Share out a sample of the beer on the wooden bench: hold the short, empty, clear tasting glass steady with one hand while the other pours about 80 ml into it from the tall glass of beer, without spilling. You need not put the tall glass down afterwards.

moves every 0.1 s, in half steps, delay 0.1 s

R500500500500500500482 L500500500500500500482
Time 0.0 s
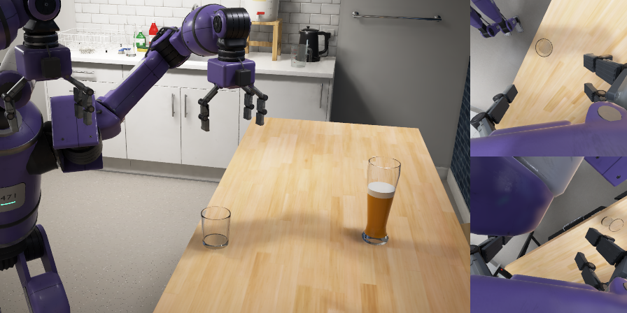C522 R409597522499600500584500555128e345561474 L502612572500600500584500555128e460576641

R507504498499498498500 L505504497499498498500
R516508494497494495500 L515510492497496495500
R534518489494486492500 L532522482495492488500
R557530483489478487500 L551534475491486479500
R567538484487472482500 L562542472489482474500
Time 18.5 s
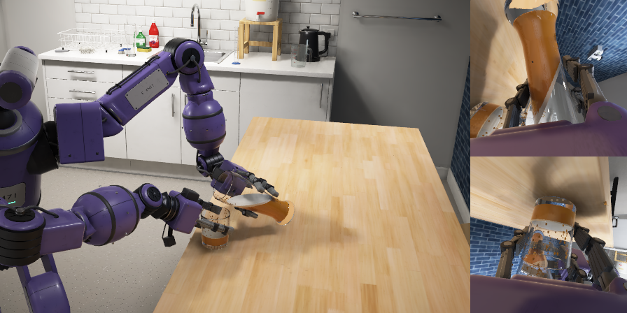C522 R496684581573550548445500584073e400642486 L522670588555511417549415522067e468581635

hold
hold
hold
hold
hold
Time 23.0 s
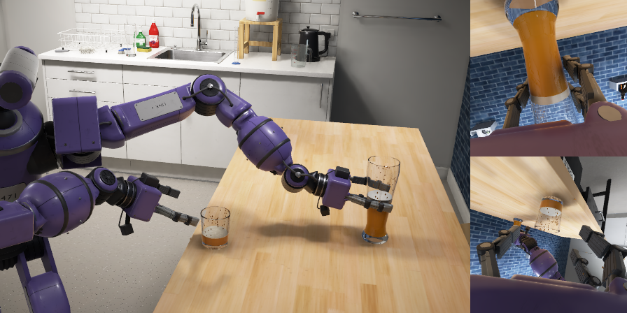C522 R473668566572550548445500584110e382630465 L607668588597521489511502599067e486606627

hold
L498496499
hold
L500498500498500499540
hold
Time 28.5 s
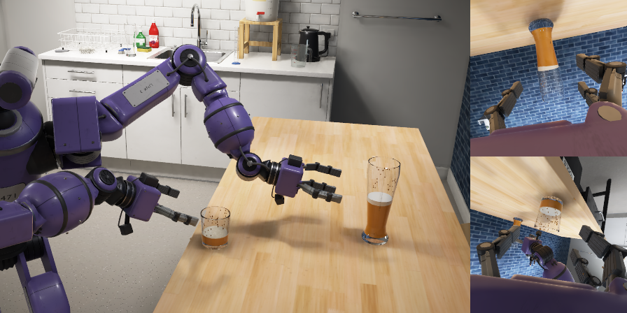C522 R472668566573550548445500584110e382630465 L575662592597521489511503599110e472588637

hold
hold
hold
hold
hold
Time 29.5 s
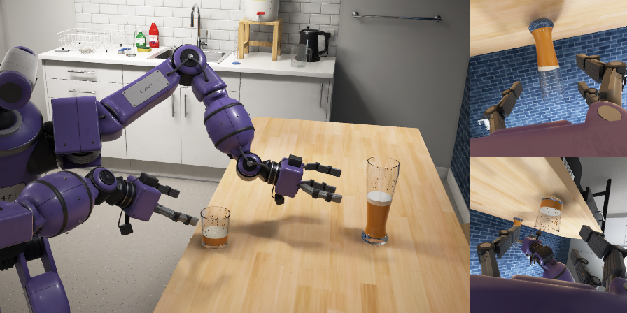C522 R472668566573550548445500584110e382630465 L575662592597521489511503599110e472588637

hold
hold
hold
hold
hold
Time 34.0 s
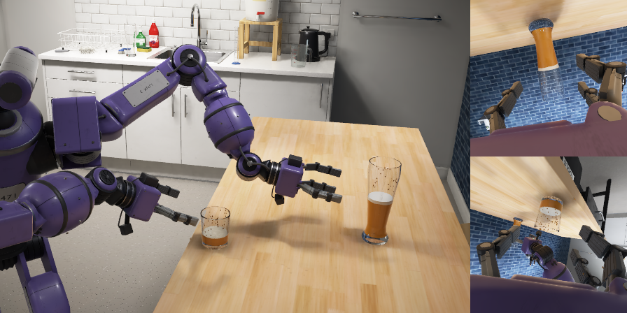C522 R472668566573550548445500584110e382630465 L575662592597521489511503599110e472588637

hold
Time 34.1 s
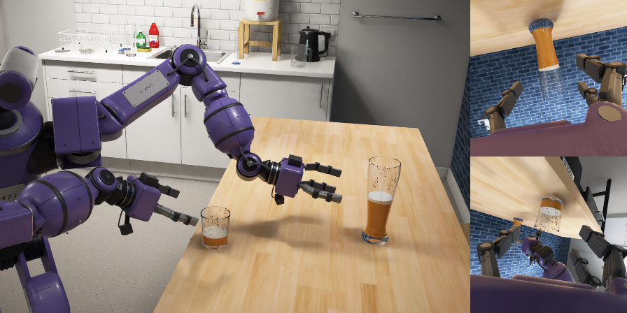C522 R472668566573550548445500584110e382630465 L575662592597521489511503599110e472588637

hold
hold
hold
hold
hold
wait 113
done
